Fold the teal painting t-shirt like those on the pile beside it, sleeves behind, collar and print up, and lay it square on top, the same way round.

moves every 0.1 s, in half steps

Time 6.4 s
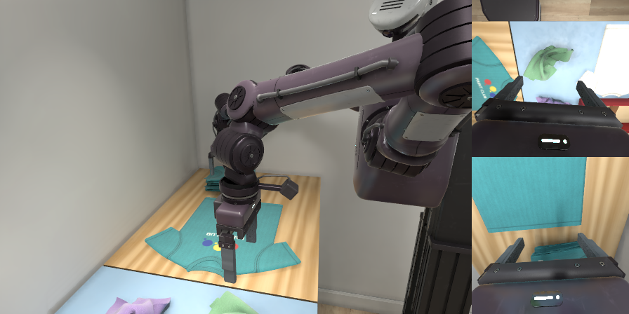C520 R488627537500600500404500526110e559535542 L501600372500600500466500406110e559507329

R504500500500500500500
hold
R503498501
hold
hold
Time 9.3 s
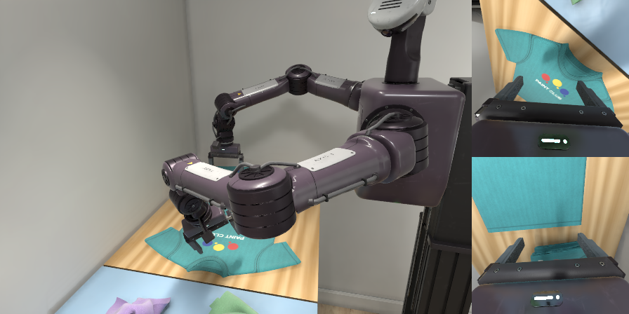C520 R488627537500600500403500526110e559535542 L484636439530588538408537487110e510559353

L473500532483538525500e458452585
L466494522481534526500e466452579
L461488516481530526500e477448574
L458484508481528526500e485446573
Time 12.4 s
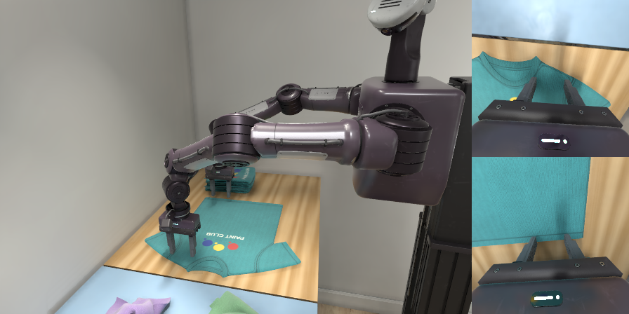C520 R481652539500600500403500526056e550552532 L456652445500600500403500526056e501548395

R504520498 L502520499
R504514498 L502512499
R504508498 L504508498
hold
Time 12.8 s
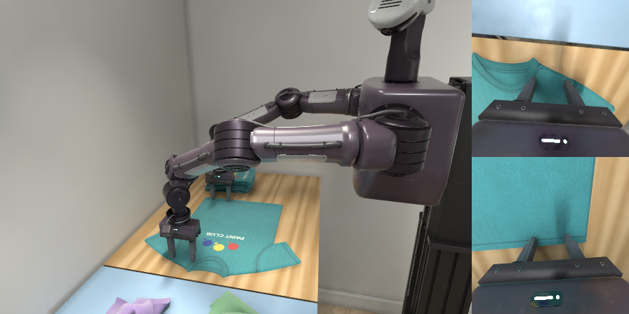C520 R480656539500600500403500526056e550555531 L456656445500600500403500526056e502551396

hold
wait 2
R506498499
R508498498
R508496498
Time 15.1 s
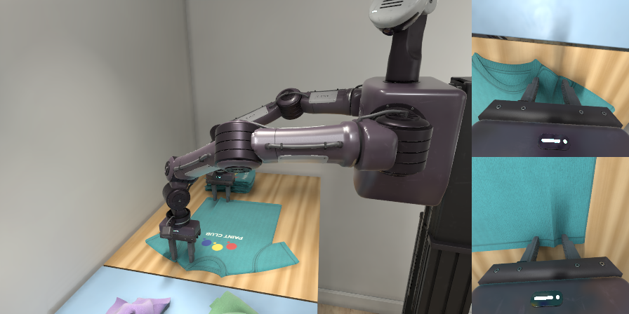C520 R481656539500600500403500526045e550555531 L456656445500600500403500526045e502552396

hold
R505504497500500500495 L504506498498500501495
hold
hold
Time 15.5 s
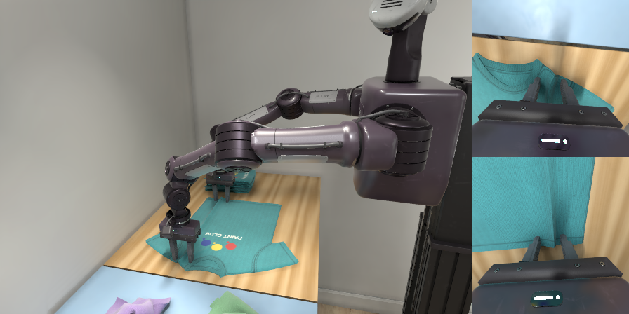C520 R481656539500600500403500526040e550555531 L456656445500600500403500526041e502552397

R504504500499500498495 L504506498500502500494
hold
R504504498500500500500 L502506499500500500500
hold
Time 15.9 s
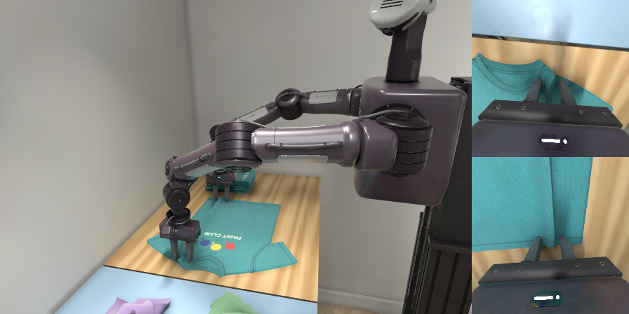C520 R481656539500600500403500526036e550555531 L456656445500600500403500526035e502552397

R504504498500500500495 L504506498500500500495
hold
hold
hold
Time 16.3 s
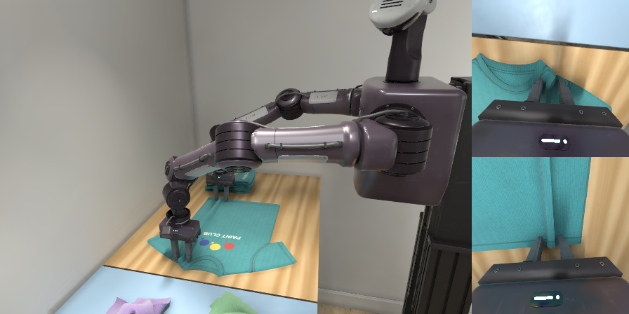C520 R481656539500600500403500526031e550555531 L456656445500600500403500526030e502552397

R505504497500500500494 L504506498500500500495
hold
hold
hold
R504504498500500500495 L504506498500500500494
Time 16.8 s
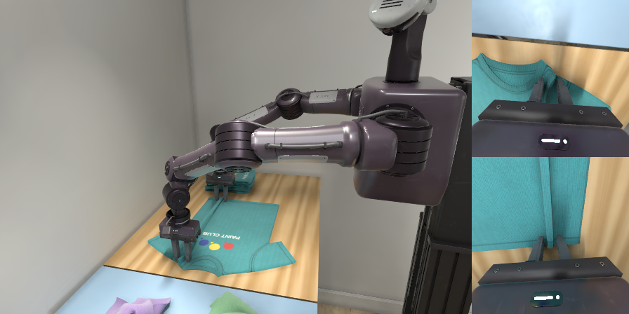C520 R481656539500600500403500526025e550555531 L456656445500600500403500526026e502552397

hold
hold
hold
R504504498500500500495 L504506498500500500495
hold
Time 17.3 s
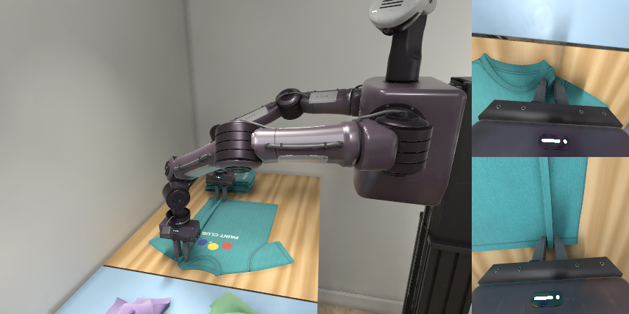C520 R481656539500600501403500526016e550555531 L456656445500600500403500525015e502552397

hold
hold
R506504499500500500494 L504506498498502501495
hold
L504506498500500500500
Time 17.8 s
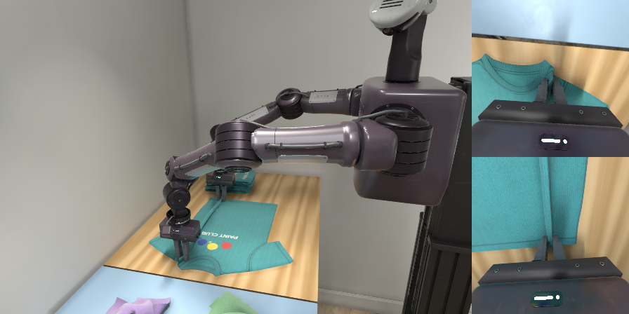C520 R481656539500600501403499526010e550555531 L456656445500600500403500526011e502551397

hold
R504504498499500498497 L504506498500500500497
L504506498500500500504
L504506498500500500509
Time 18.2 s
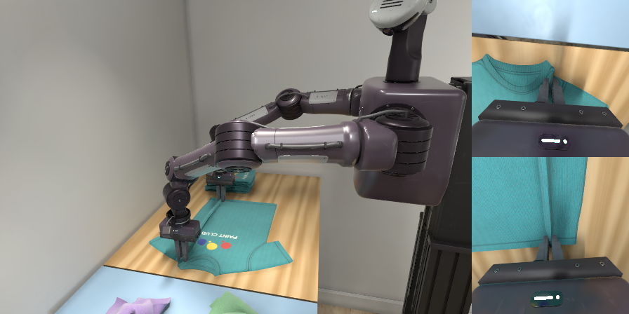C520 R481656539500600500403500526006e550555531 L456656445500600500403500526006e502552397

L504506498500500500490
hold
hold
hold
hold
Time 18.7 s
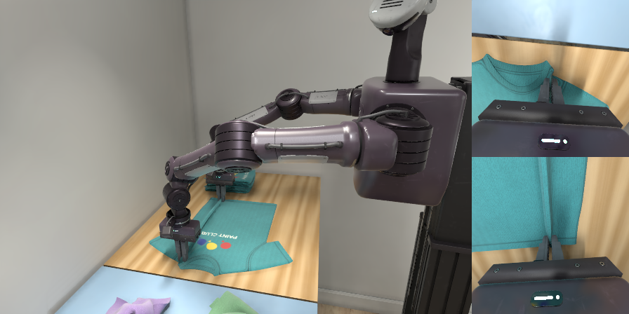C520 R481656539500600500403500526006e549555531 L456656445500600500403500526004e502552397

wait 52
R504500498 L504502498
R504494498 L502496499
R504486498 L501488497
R504478500 L504478498
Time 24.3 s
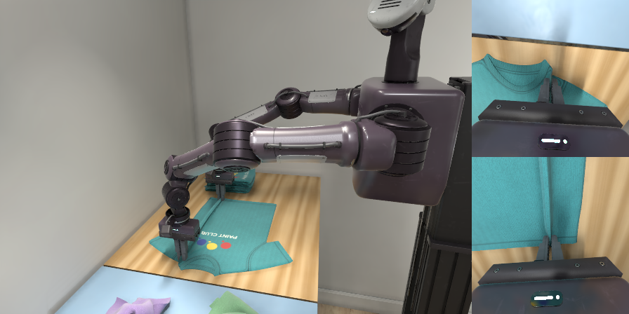C520 R481655539501600500403500526005e550554531 L456656445500600500403500526004e502551396

R504470500501500502495 L502470499
R503466501 L502466499
R502462499 L500462500
R497458499 L496458500
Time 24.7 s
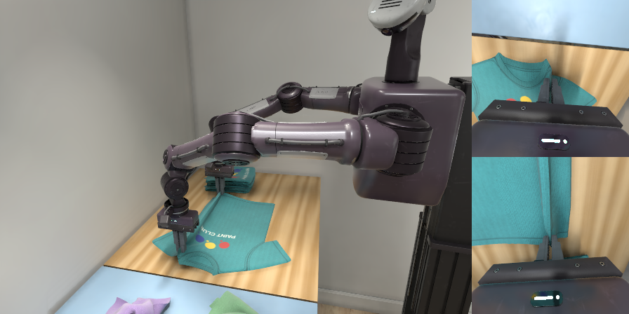C520 R480647539500600500403500526004e551550533 L455647445500600500403500526004e501547394

R496454502499500503500 L496454500500500504500
R494450501501500506500 L494450501502500508500
R495448503502500510500 L492450502502500510500
R492448502503500512500 L490450502503500512500e505470491
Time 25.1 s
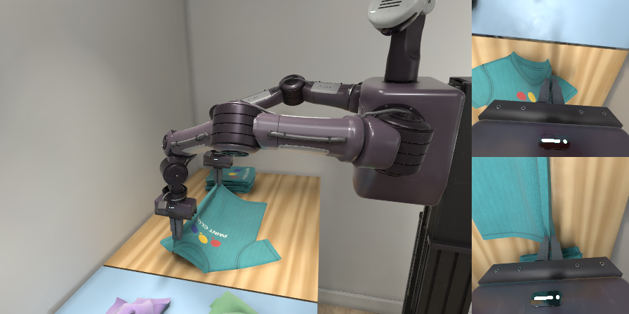C520 R478636540494600501404494526004e553543537 L453637446494600502404494526004e502541391

R491450504504500514500 L489450501504500514500
R490450502504500514500 L487448501504500514500
R488448503505500515500 L486448504504500514500
R488450503504500514500 L486450504502500514500
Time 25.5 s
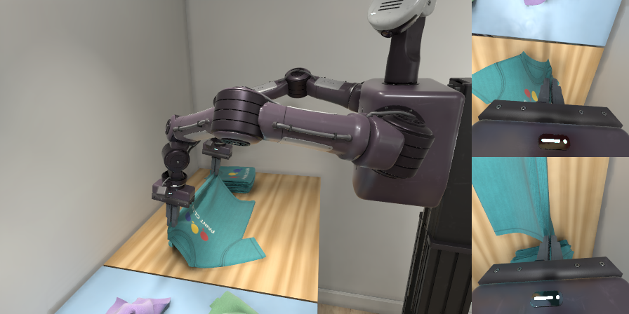C520 R475625541483598505405482526004e559538542 L450625447484599505405483525004e503534386

R488450503504500514500 L487450501502500514500
R486452504504500514500 L487452501503500512500
R486452502501500513500 L486450504503500512500
R486450504503500512500 L486450504504500514500
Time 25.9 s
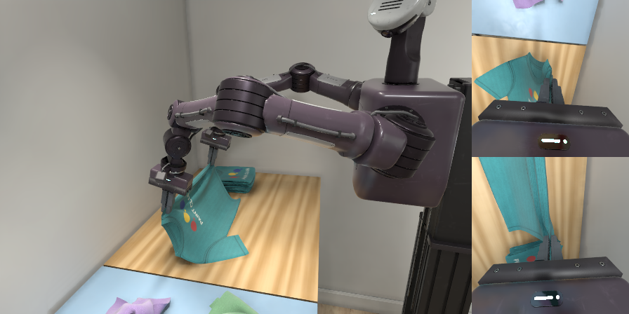C520 R471615542474596507407473525004e562533545 L446614448474596507407473525004e504529383

R486450504504500514500 L486450502504500514500
R486450502504500514500 L486452502503500512500
R486450502503500512500 L484452503501500513500e508478503
R484450503503500512500 L484450503502500514500
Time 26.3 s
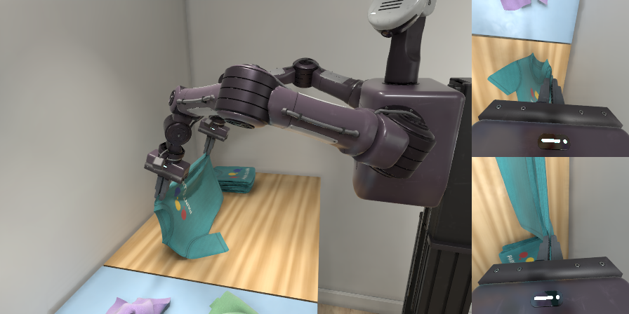C520 R468605542466594509410465524004e565529546 L443605448466594509410465524004e506525381

R485452505503500512500 L485450505504500514500
R486450504503500512500e505482496 L486452502503500512500
R486450504503500512500 L486450502502500510500
R488450503503500512500 L488450503502500510500
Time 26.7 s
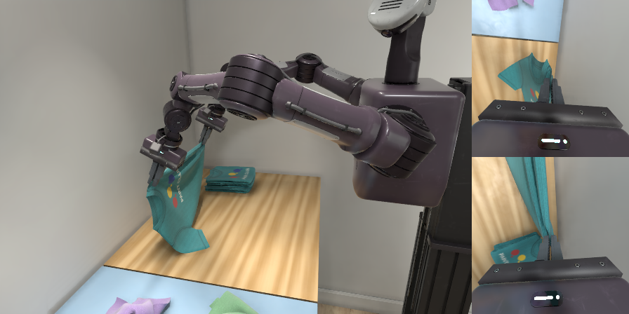C520 R464593544457590512413456523004e567525546 L438593450457590511413456523004e508521380

R488450503502500510500 L488450503502500510500
R488450503502500510500 L487450501502500510500
R487450501502500510500 L487450501502500510500
R488450503502500510500 L488450503502500510500
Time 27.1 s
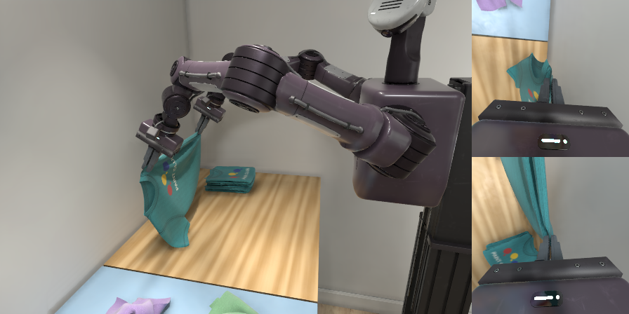C520 R460582544451586513417449522004e569522546 L435582451451586513417449522004e510517379

R490452502503500507500 L490452502502500508500e507484510
R492458502503500507500 L492456502502500508500e507484510
R494462501501500506500 L492462502503500505500e505490511
R495466503501500506500 L494468501503500505500
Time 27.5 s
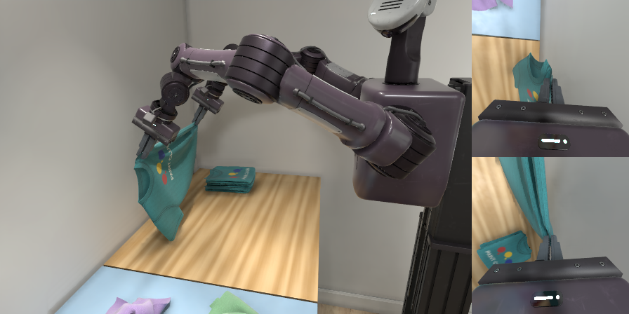C520 R458573545447583514420445522004e570519545 L433573451447583514419445522004e512514379

R496472502 L496472500
R497476499502500504500 L498476501502500504500
R497482499 L498482501
R500486500 L499488498499500503500
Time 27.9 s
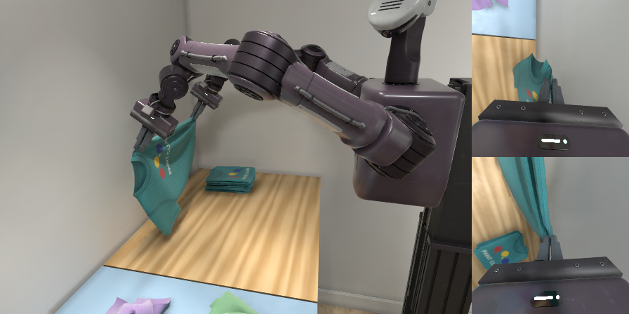C520 R457569545445582515421443521004e570518544 L432569452445582515421443521004e512512380

L502492499
hold
hold
hold
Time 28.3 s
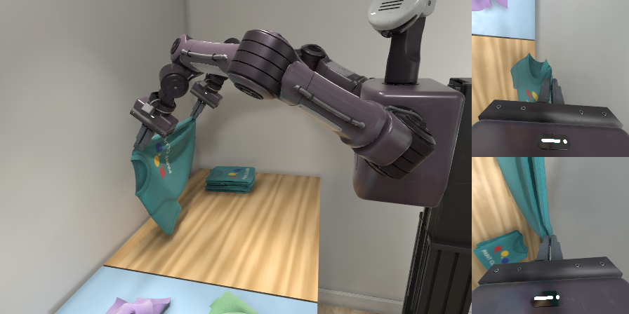C520 R457568545445582515421443521004e570518544 L432568452445582515421443522004e513512380

hold
hold
hold
hold
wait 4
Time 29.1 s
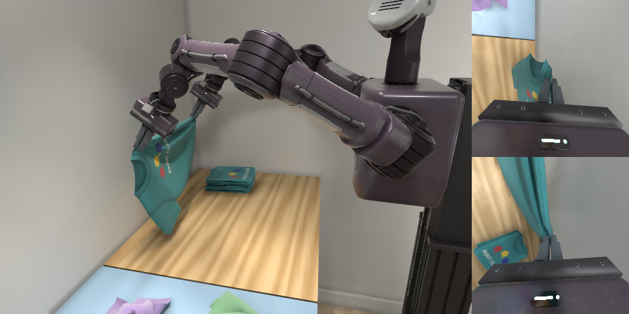C520 R457568545445582515421443521004e570518544 L432568452445582515421443522004e513512380

Re493494494 Le496498506
R502500499e494490496 L502500499e495494504
Re494490501 Le493490503
Re493488503 Le492488502
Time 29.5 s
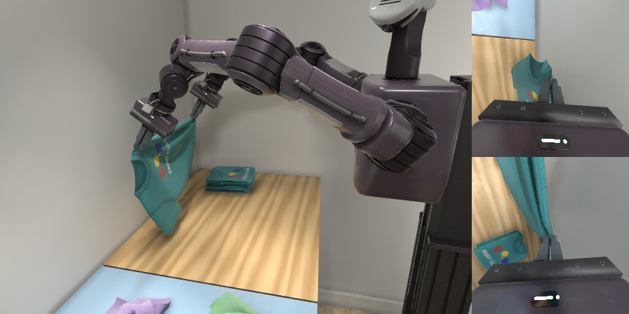C520 R457568546445582515421443521004e570515544 L431569452445582515421443522004e512510380

Re494484505 Le490484502
Re494482505 Le490482502
Re493482503 Le490480502
R504500498e493482503 Le490480502
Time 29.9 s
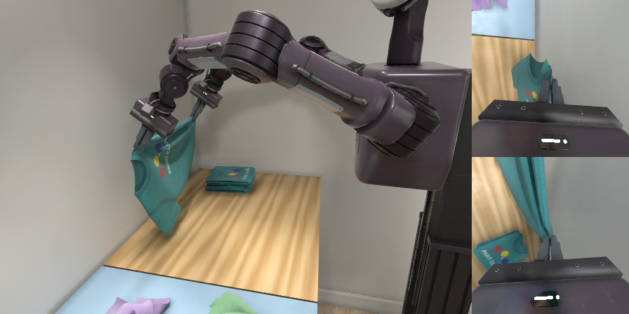C520 R457568545445582515421443521004e570511546 L431569452445582515421443522004e510505379

Re493480503 Le490480502
Re492482502 L503498497e491482504
R504498498e492486502 Le492484506
Re491488500 Le494488505
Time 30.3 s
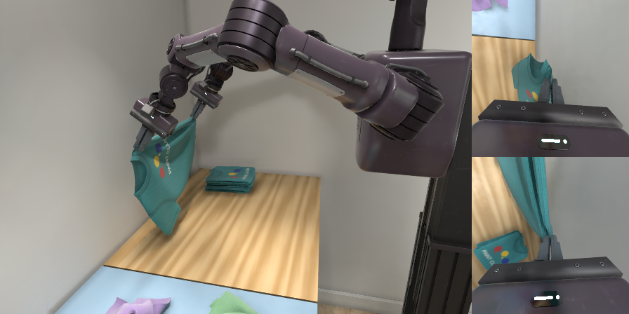C520 R457568545445582515421443521004e569506547 L431569451445582515421443522004e509500378

R502496499e492492497 L502496499e494492507
Re492496497 Le495498509
hold
hold
hold
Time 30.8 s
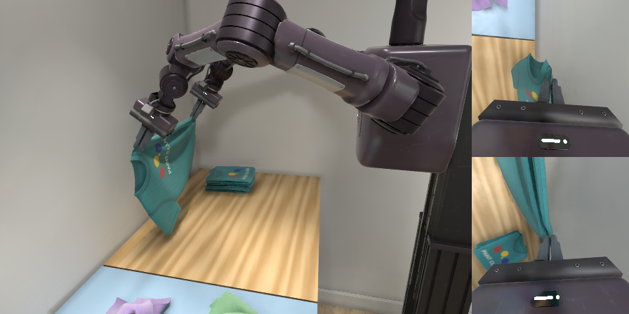C520 R457568545445582515421443521004e569504548 L431569452445582515421443522004e508499378

L504496498
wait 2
R507500497 L505500497
R512502497 L510504498
R516506497 L515506495
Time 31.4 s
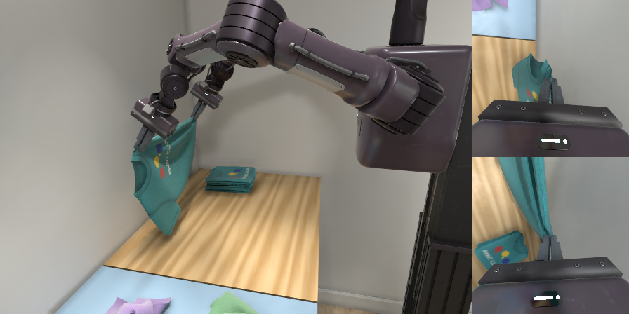C520 R458569545445582515421443521004e570504548 L432569451445582515421443522004e508499378

R520508495 L519508493
R523512494 L523510494
R525514493 L527514492
R531518490 L532518492
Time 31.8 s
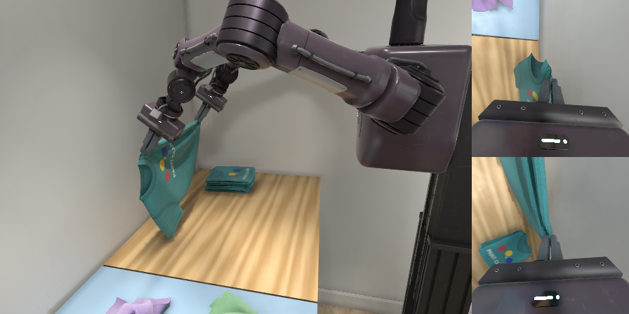C520 R462572544445582515421443521004e573505551 L437572450445582515421443522004e509500375

R535520490 L535520490
R541522490501500502500 L539522489501500502500
R545522488 L545524488e501504484
R545524488501500502500 L547526487501500502500e502504486
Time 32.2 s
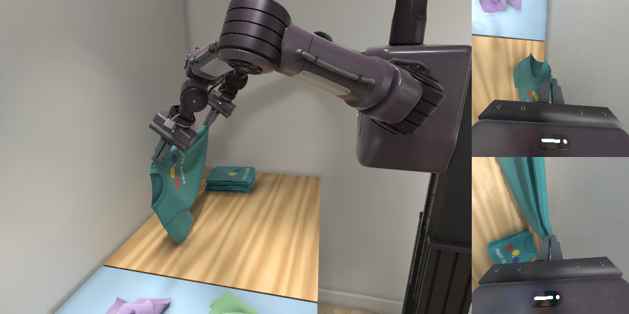C520 R470577542444582515421442521004e579507556 L445577448444582515421442521004e509501370

R545528488501500502500 L544526486e500508487
R543532489499500503500 L542530487501500502500e499512489
R541532490 L541532488
R541534490501500502500 L541532488501500502500
